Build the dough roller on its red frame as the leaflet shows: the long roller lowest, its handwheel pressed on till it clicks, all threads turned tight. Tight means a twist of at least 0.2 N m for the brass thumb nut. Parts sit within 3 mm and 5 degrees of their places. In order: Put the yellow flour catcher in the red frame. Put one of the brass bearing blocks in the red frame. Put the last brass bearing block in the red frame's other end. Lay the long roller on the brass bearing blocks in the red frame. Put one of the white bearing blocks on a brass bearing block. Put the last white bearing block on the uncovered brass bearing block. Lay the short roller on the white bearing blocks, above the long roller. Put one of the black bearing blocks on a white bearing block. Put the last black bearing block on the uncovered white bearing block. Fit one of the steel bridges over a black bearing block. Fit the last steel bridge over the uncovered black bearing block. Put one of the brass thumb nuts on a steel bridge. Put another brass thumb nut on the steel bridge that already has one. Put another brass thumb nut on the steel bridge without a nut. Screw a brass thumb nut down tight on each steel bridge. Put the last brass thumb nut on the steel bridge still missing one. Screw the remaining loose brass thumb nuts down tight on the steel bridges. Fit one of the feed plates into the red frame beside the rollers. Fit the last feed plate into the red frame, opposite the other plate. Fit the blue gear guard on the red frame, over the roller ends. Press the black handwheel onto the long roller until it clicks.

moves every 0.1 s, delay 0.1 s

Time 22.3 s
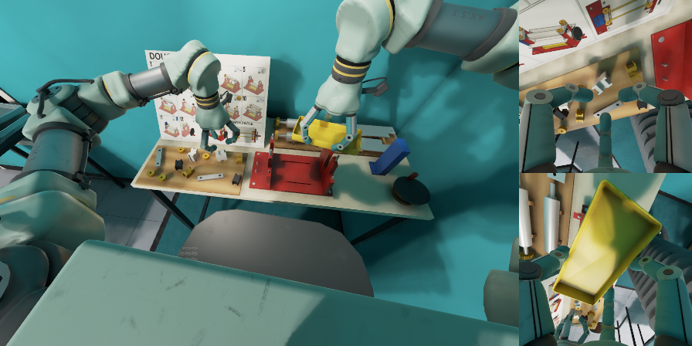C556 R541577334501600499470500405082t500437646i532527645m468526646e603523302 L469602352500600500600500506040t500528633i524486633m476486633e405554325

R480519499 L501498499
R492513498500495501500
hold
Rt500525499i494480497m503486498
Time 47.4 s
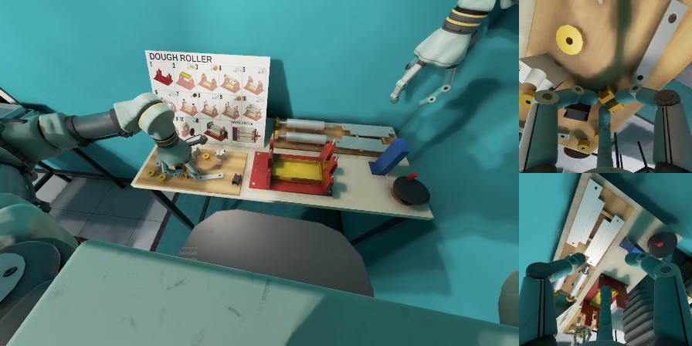C555 R607567365500600500488500401066t500459646i535521647m465520647e610517295 L440621337500600500583500444022t500523632i518490631m489492632e378557302

hold
hold
L500487499
L500474499
L502456499500497500500m505507495
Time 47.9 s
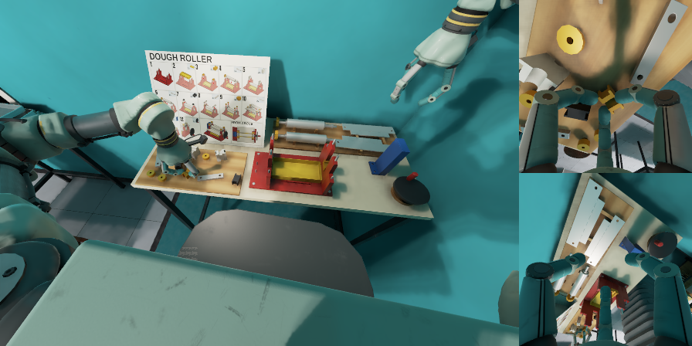C555 R607567365500600500488500401066t500459646i535521647m465520647e610517295 L439620337500600500583500444022t500523633i517490632m489492633e378557302

L508445499500495500500
L528446501500492500500
L551453503500490500500
L571464504499489499500
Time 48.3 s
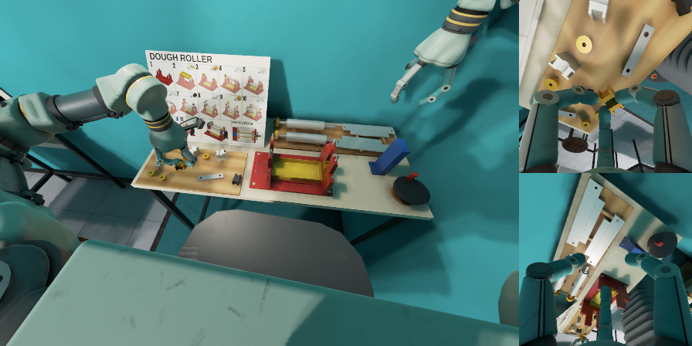C555 R607567366500600500488500401066t500459646i535521647m465520647e610518295 L443604337500600501586500449022t500523633i517490632m489492633e379551304

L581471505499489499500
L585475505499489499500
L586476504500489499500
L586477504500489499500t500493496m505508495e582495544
